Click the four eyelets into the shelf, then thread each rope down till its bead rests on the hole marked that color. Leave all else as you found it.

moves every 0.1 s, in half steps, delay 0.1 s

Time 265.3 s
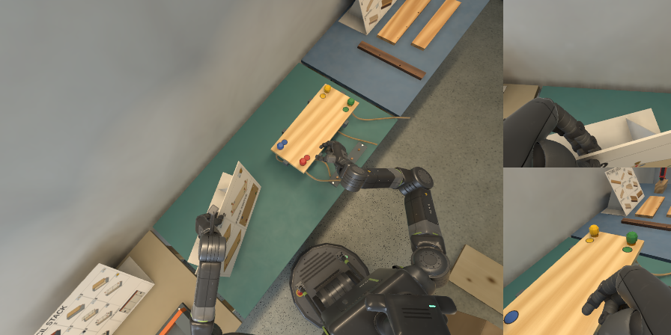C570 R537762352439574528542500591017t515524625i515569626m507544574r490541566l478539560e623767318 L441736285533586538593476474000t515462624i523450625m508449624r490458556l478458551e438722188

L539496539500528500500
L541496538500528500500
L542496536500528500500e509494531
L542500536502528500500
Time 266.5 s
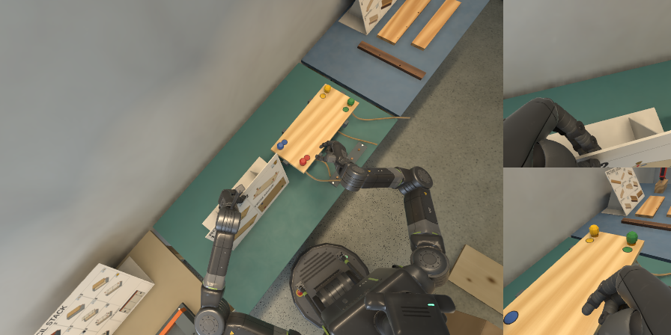C570 R537762352439574528542500591017t515524625i515569626m507544574r490541566l478539560e623767318 L459753306544586525579476444000t515461624i523450625m508449624r490457556l478458551e441729205

hold
hold
L500496498t507468483m496513493
L500498498
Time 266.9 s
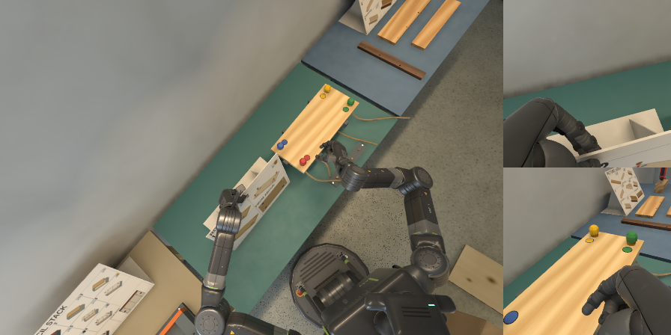C570 R537762352439574528542500591017t515524625i515569626m507544574r490541566l478539560e623767318 L459753306544586525580476444000t515461624i523450625m508449624r490457556l478458551e441729206

L502504498
L502508498
L502508498
L500508498
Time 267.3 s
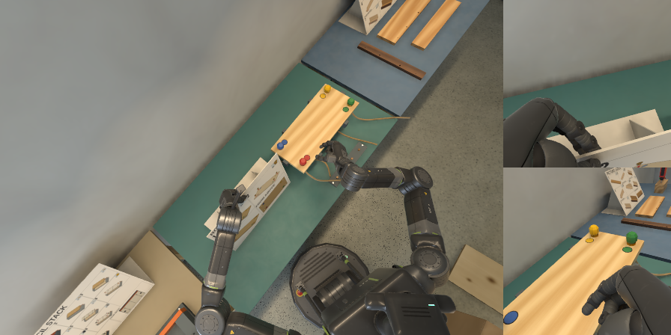C570 R537762352439574528542500591017t515524625i515569626m507544574r490541566l478539560e623767318 L459754306544586525580476444000t515461624i523450625m509449624r490457556l478458551e441730206

L502496498
hold
L502496498
hold
hold
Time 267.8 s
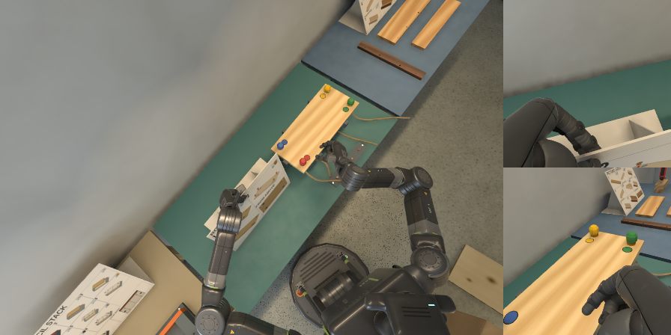C570 R537762352439574528542500591017t515524625i515569626m507544574r490541566l478539560e623767318 L459754306544586525580476444000t515461624i523450625m509449624r490457556l478458551e441730206

hold
L492498500t506472487i496513494
L481504506t503488496i499506498m498505498
L469510517t500501500i501500500m500499500
L460516525t500501500i502499500
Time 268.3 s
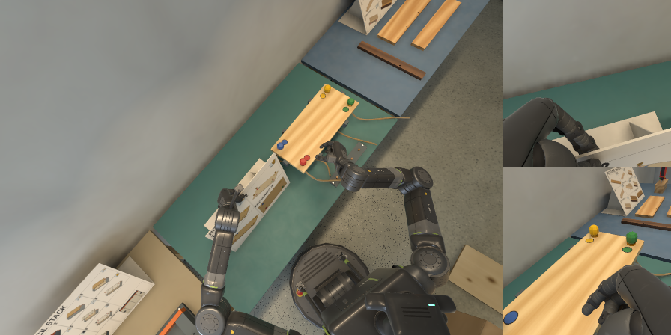C570 R537762352439574528542500591017t515524625i515569626m507544574r490541566l478539560e623767318 L456755308544586525580476444000t516462624i522449626m508448624r490457556l478458551e441731206

L459520527t499501500i500498500m501498500
L462522524t500501500i500498500m501498500
L473518518t500503500i500495500m501495500
L480514510t499510499i500488499m500489500r500500503l500500503
